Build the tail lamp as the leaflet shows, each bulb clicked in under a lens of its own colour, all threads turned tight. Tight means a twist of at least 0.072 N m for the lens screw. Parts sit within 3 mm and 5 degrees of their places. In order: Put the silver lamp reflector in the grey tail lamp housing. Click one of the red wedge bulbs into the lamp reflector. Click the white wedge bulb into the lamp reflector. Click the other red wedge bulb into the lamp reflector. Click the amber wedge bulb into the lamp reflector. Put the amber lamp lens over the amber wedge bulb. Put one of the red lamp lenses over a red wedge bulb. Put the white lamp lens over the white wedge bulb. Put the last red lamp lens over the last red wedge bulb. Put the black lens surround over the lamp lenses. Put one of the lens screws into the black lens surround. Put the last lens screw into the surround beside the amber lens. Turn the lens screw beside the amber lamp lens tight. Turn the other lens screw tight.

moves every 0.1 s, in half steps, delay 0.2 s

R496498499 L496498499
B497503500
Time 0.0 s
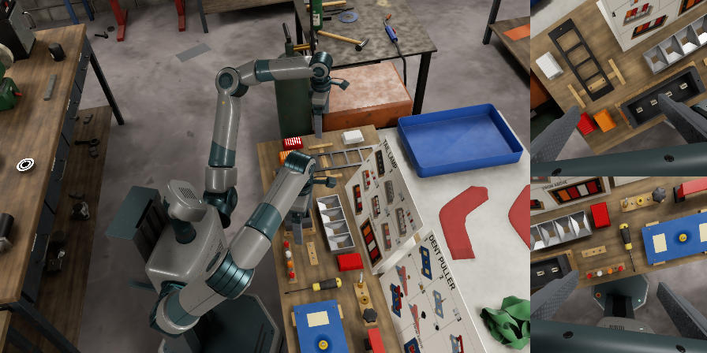C549 R505804465500600500474500404128e457755397 L527810584500600500474500404128e447765600

B488510500
B476519500
B466527500
B459533500
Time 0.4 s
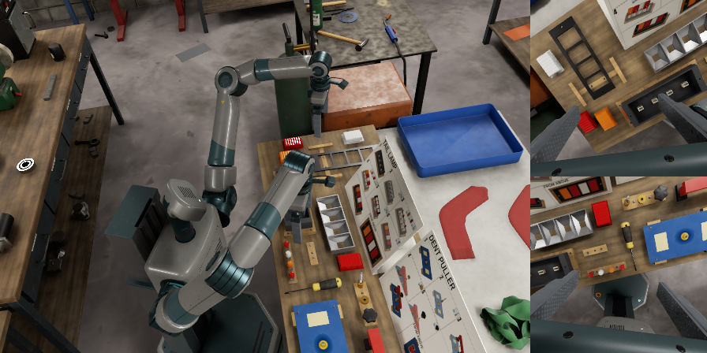C549 R502804469500600500473500404128e453755402 L524810588499600500474500404128e443765606

B456536500
B457535500
B461531501
B469525501
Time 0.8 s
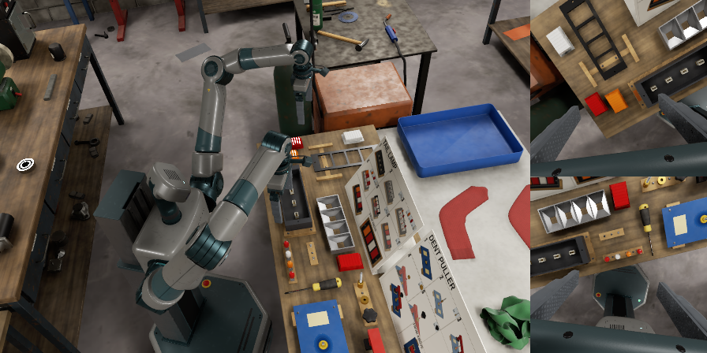C549 R486803491500600500474500404128e439755422 L509810609500600499474499404128e429765625

B480517500
B491507500
hold
hold
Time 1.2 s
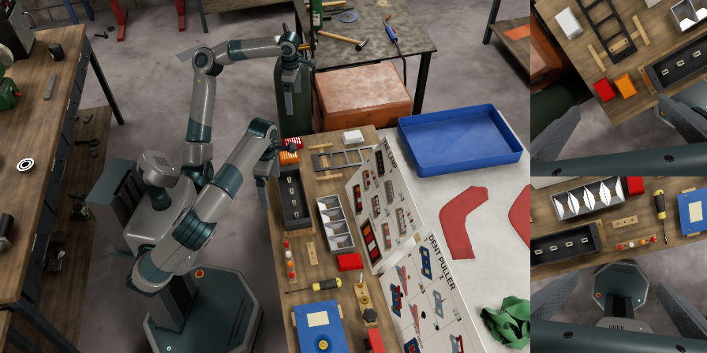C549 R479803501500600499474500404128e432755431 L502810620500600499474499403128e422765635

hold
hold
hold
hold
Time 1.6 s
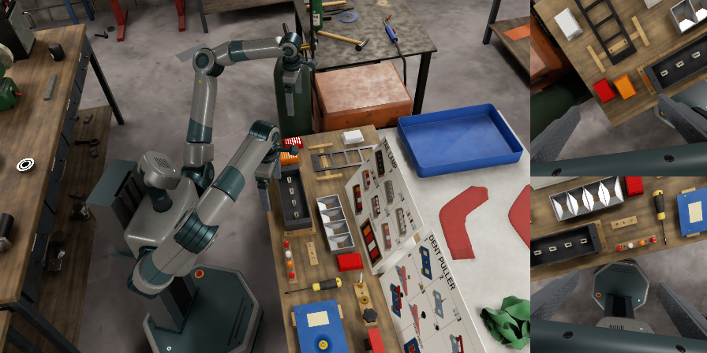C549 R480804499500600500474500404128e432755431 L502810618500600500474500403128e422765635

hold
hold
hold
hold
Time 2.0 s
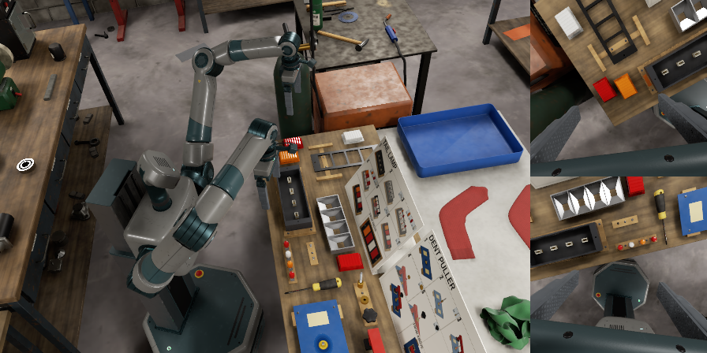C549 R480804500500600500474500404128e432755431 L502810618500600500474500403128e422765635

hold
hold
hold
L496498499
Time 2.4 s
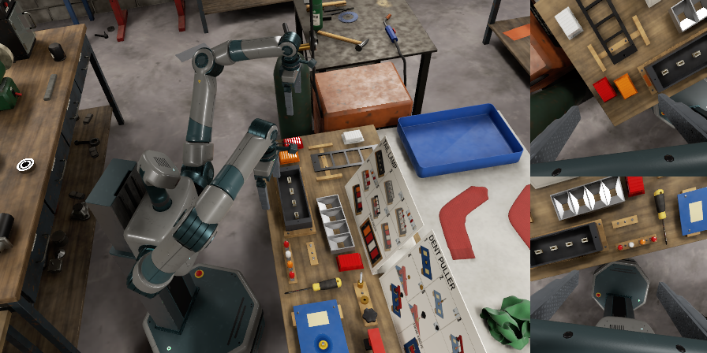C549 R480804500500600500474500404128e432755431 L502810619500600500474500403128e422765635

L495498503499500497500
L494500504497500495500
L494502506496500494500
L493502508496498494500e486508512
L493502508494498494500e482508511
L492502510494498492500e479510514
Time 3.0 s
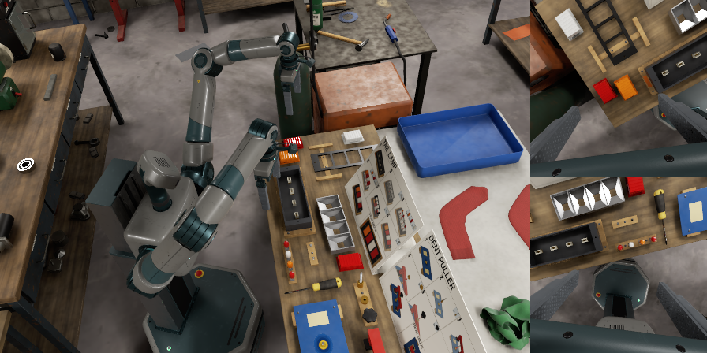C549 R480804500500600500474500404128e432755431 L502811620502600498474499403128e419767637

L491504510493500489500e477516520
L490506511493500489500e474520523
L490508511491500489500e473524525
L492510512489500488500e472526527
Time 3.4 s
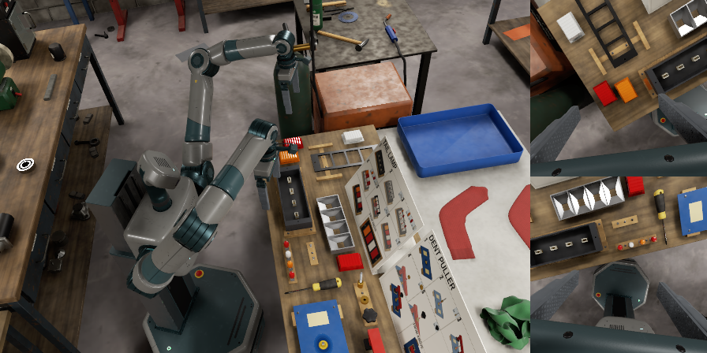C549 R480804500500600500474500404128e432755431 L501812622508600494475496403128e414769640

L492510510490500486500e470530528
L493512508488500486500e469532530
L493512508488500486500e469536532
L494514506486500485500e469540532
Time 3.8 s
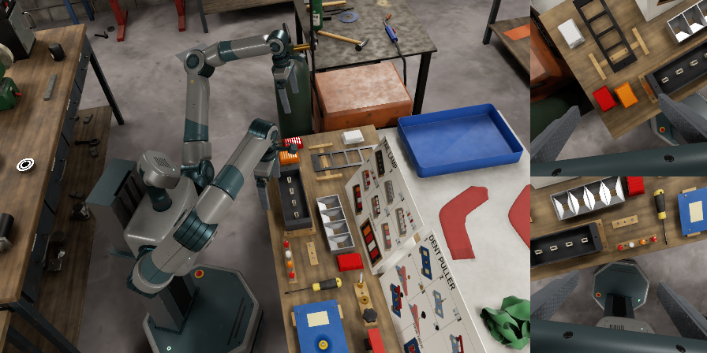C549 R480804500500600500474500404128e432755431 L500814624515598487474492404128e408774646

L495516503487500483500e469544532
L497516501485502482500e469548532
L499516497485502482500e472550533
L500516494483504482500e474554534
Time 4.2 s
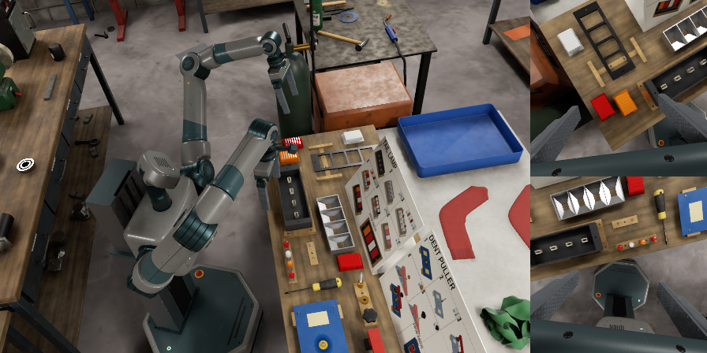C549 R480804500500600500474500404128e432755431 L499817625525595479473486405128e402782651

L504516489483504480500
L506514483483504480500
L507512477482506479500
L509512473482506479500
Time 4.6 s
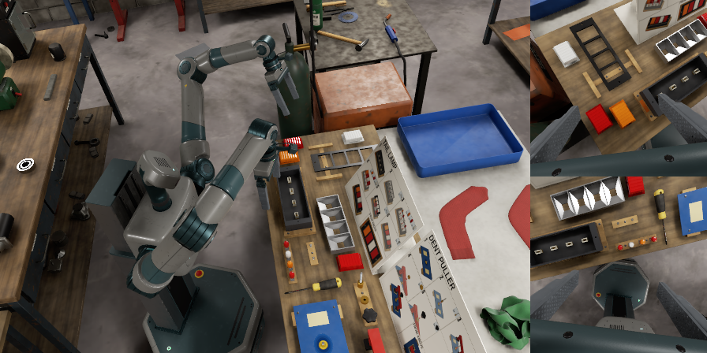C549 R480804500500600500474500404128e432755431 L500821624535588469469479407128e397792657

L511510468480508479500
L512510464482508479500
L511510459479508481500e502572526
L512510458478506484500e511576525
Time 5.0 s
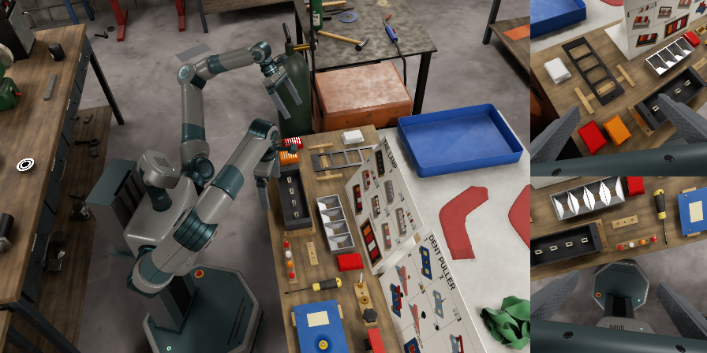C549 R480804500500600500474500404128e432755431 L502823620545578457462473412128e395804662

L513514454478506489500e522578524
L516522452479506493500e531576521
L517528449477506501500e542576518
L516536444476506509500e556576514
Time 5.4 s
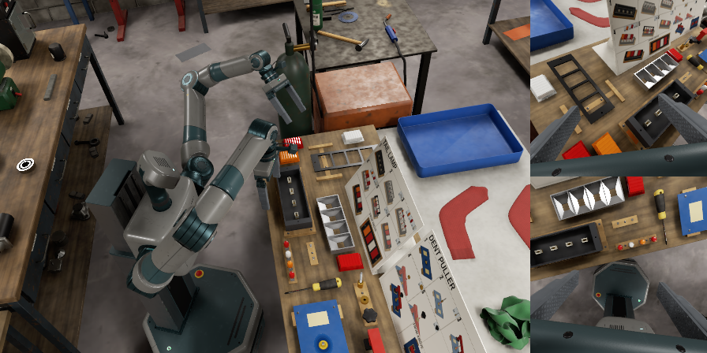C549 R480804500500600500474500404128e432755431 L505826612549567445456465417128e397818667

L517542440478506516500e568570510
L518548439482508522500e578562505
L517550434485508527500e587552499
L517552430488508532500e592546494
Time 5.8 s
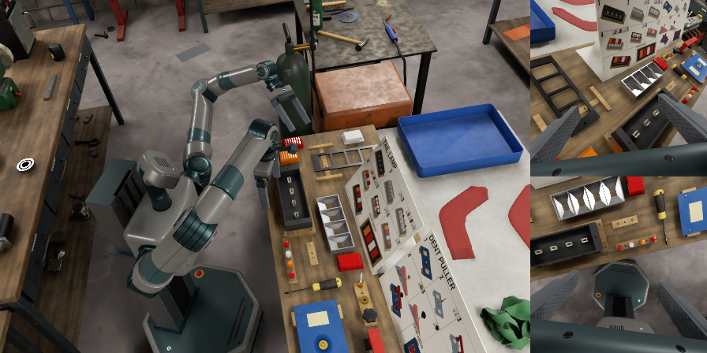C549 R480804500500600500474500404128e432755431 L508833602543561434455451425128e408830669

L514548425493506534500e596536489
L512542424498508533500e600524484
L510536423502508532500e598512477
L508532425507506532500
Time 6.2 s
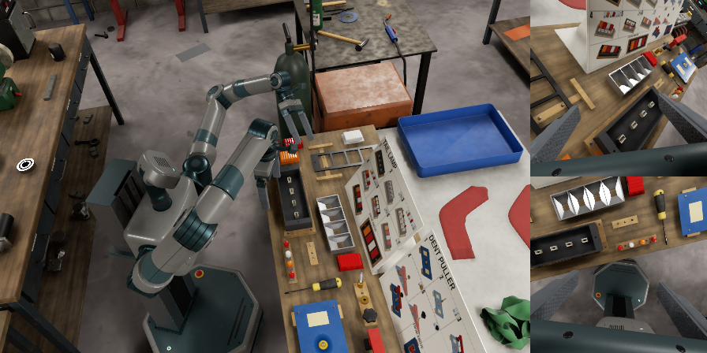C549 R480804500500600500474500404128e432755431 L512843590528564428463438431128e425837667

L505528428512506529500
Re503502503 L501522431515504526500e588484468
L502516437517504525500e581474465
L499512439522502524500e580460461
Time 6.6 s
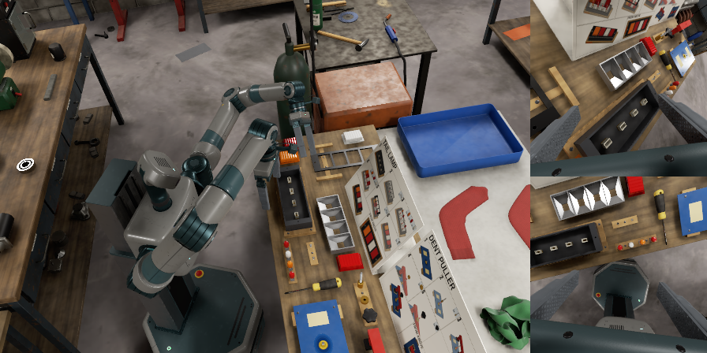C549 R480804500500600500474500404128e432755431 L514849577512571430472435429128e441838662

L498510441526500523500e579448457
L499506451527498519500e566450460
L497500463527496515500e557448460
L497496472527494513500e548444461
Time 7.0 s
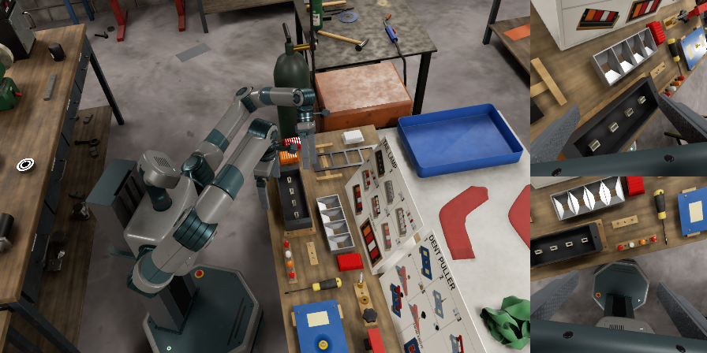C549 R480804500500600500474500404128e432755431 L514851566500580440481441421128e454830655

L497494478528492511500e542442461
L497492482529492509500e536440461
L498490487529490507500e531440462
L498488493530490506500e524440464
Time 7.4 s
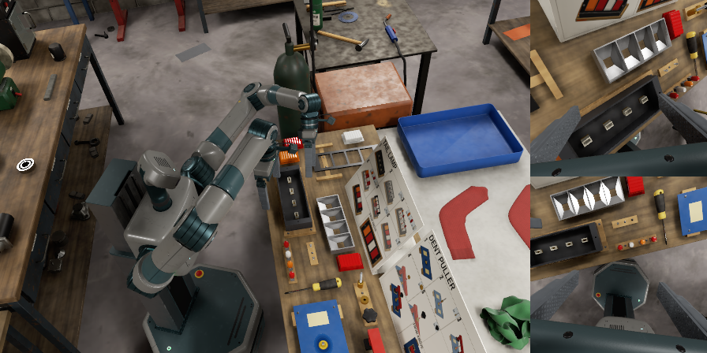C549 R480804500500600500474500404128e432755431 L514851562495589455488454412128e462819648

L498486499528488503500e518440466
L499484502527488500500e512442468
L498482506525486500500e511444468
L499480508523486499500e507448471
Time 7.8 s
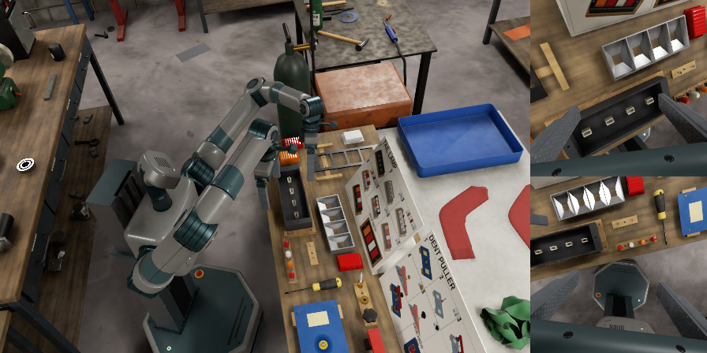C549 R480804500500600500474500404128e432755431 L514850561495595471496471405128e466809642

L499480508521488499500e502450473
L499480510521488499500e502454473
L499480510520488498500e499458477
L499482510518488497500e499464479
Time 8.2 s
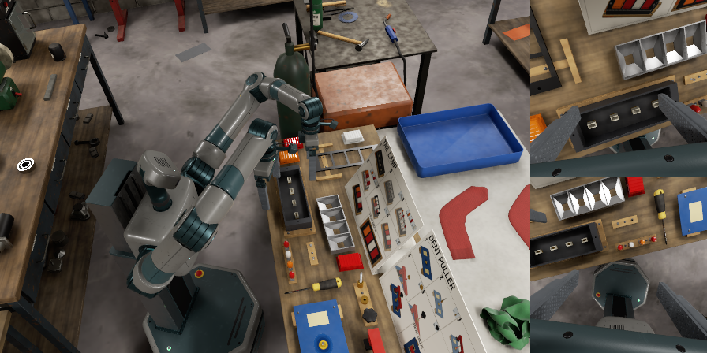C549 R480804500500600500474500404128e432755431 L514847562497599485504485401128e466799637

L497482510516490497500e497468482
L497484510511492497500e497472484
L498486508509492499500e498476487
L498488506507494498500
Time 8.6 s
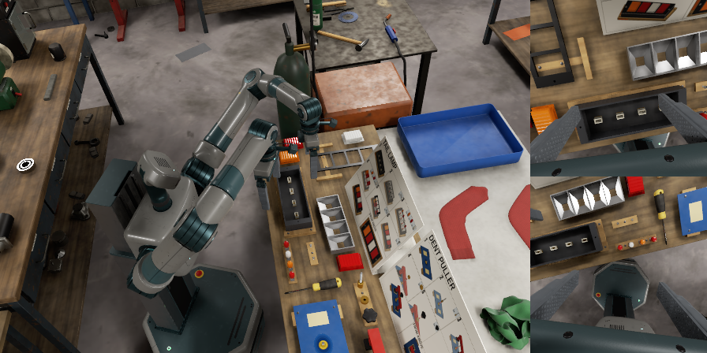C549 R480804500500600500474500404128e432755432 L514844564499600495511495401128e465793634

L497492503507496498500
L497494501
hold
hold
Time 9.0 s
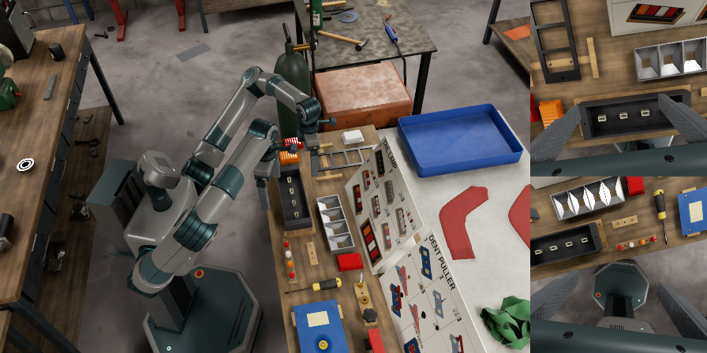C549 R480804500500600500474500404128e432754431 L515842566500600499514499401128e465791633

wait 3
L494496498
hold
L494496498
L497496497
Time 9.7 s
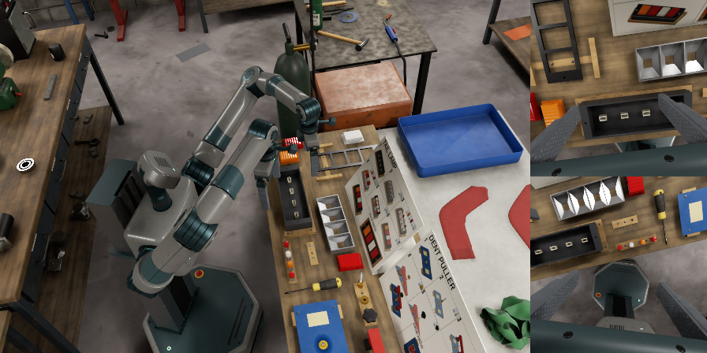C549 R480804500500600500474500404128e432754431 L514842566500600500514500401128e465791633

hold
hold
R488498471 L507506477500500500487
R479498441 L517516453500500500461
R468498399e468502410 L530530421e546480437
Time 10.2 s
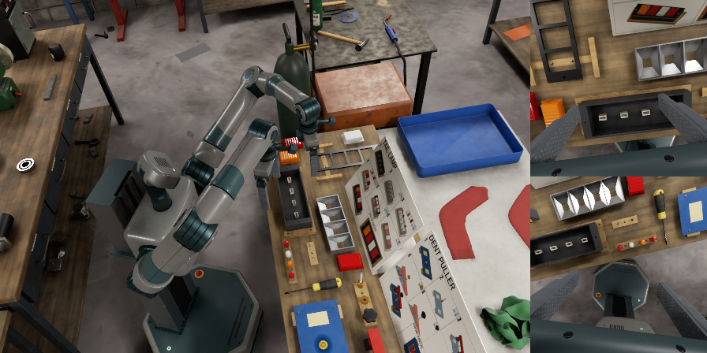C549 R479804499500600500474500404128e432754430 L515842565500600500514500401116e465790632

R458498371e456506389 L540538397503498499475
R452498358e447512378 L548544385
R450498355e444520376 L549548381501500498474
R450498355e442526382 L551554384498500499500
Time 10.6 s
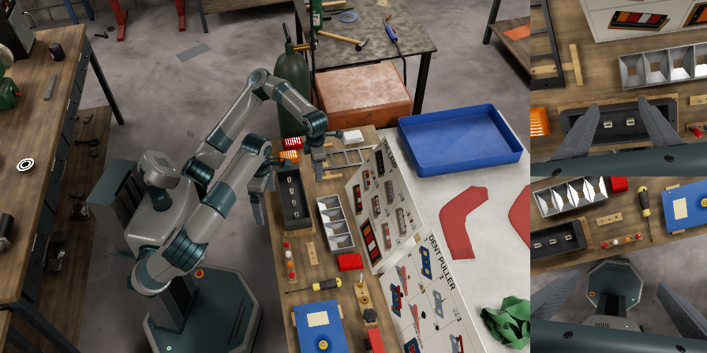C549 R473804478500600500474500404128e424755411 L522848548500600501515501401064e475786618

R450498355e439532385 L549560388
R450498355e437538391 L544570397
R451498354e435542395 L537576411
R451498354e436548401 L522572444
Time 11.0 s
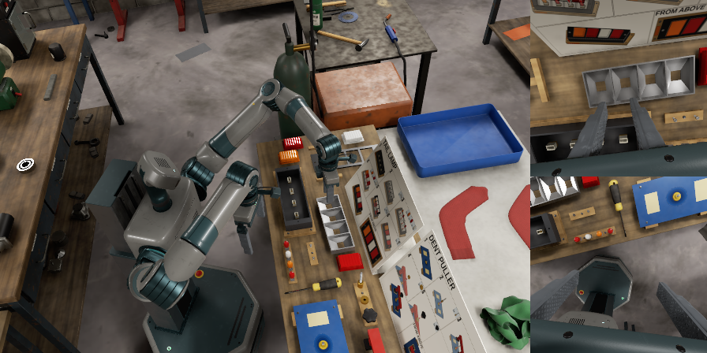C549 R464804453501600501474501403128e412760389 L531859528499600501515501401037e486787600

R450498355e435552409 L511560474
R451498360e437554416 L502538494
R453498367e439554428
R462498391e453544445
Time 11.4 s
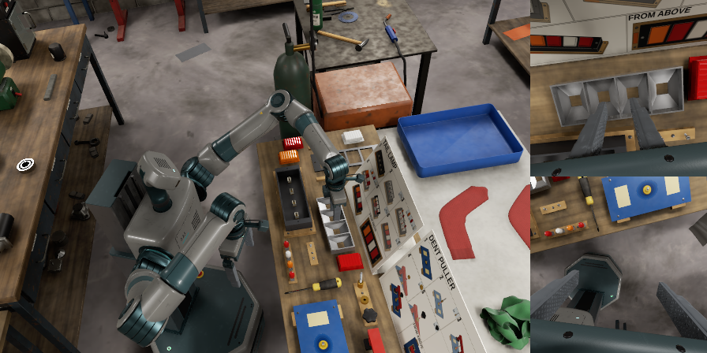C549 R456804426501600501474501403128e399770372 L534871521499600501515501401037e491791593

R472498417
R483496455
hold
hold
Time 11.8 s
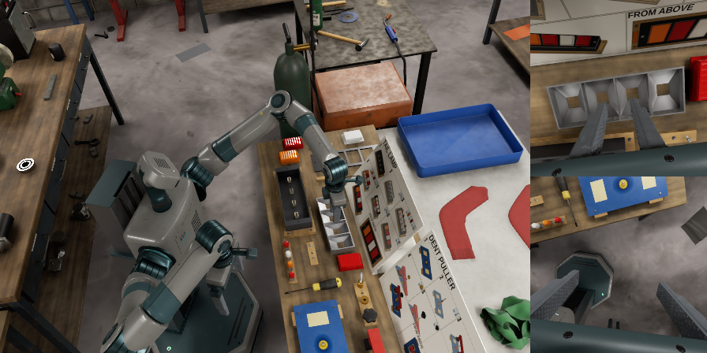C549 R450804409500600501474501404128e391777363 L534871521500600501515501401037e492791594

R499498502
hold
hold
hold
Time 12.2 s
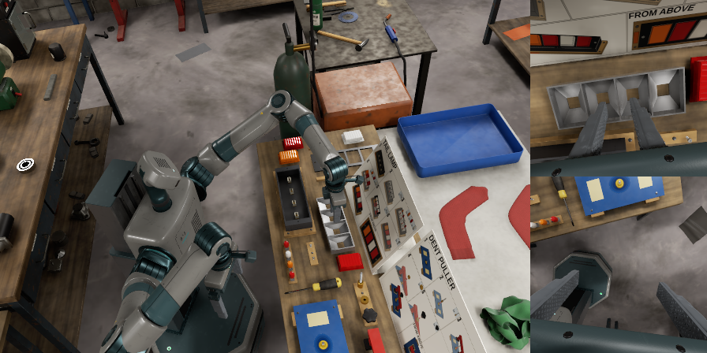C549 R450804409500600500474500404128e391777363 L534871521500600500515500401037e492791594

R497498503 L499498504
R495496503
L499498504
hold
hold
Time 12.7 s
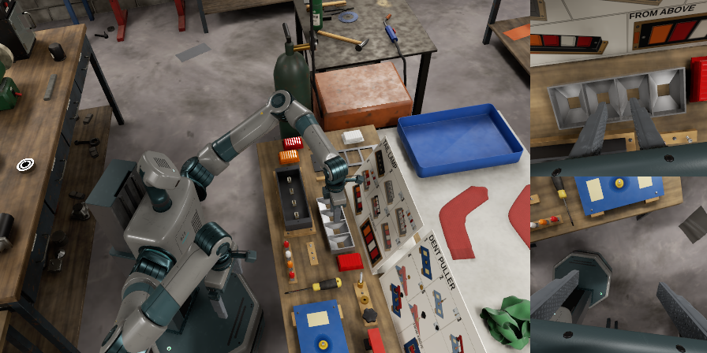C549 R450804409500600500474500404128e391776363 L534871521500600500515500401037e491791594

L497516503
L495532503
L495548503
L497550503
L497542503
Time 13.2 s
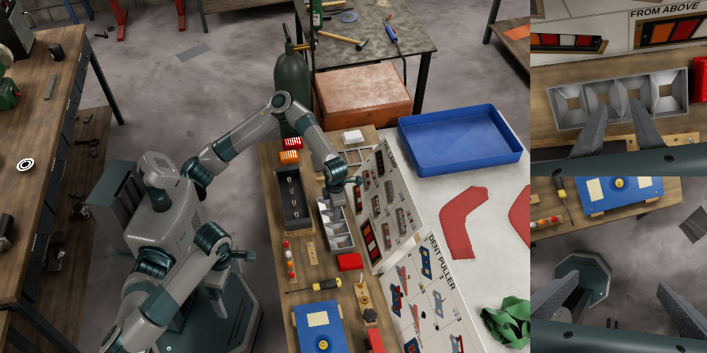C549 R450803409500600500474500404128e391777363 L534875521500600500515500401037e493794594

L497530501498498499500
L497516501
hold
hold
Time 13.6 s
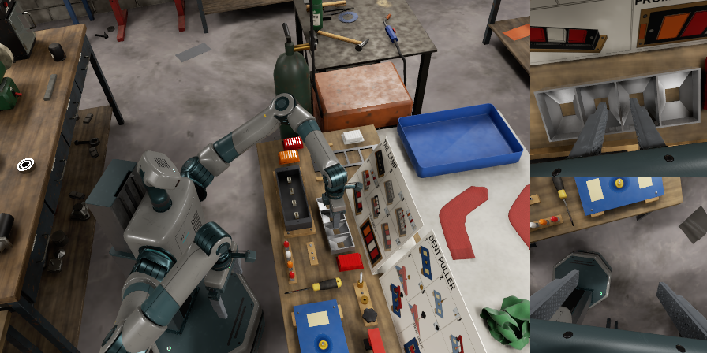C549 R450804409500600500474500404128e391777363 L533882522500600500516500401037e494797595

L497498501500500500463
hold
hold
hold
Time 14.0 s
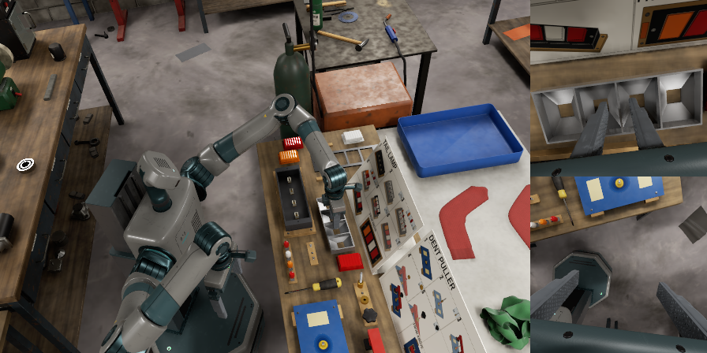C549 R450803409500600500474500404128e391777363 L533883522500600500516500401005e494797595

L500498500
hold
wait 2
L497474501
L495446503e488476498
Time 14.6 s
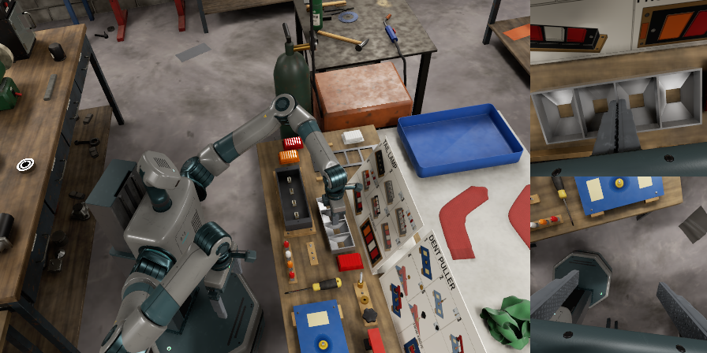C549 R450803409500600500474500404128e391777363 L534883521500600500516500401002e494797595

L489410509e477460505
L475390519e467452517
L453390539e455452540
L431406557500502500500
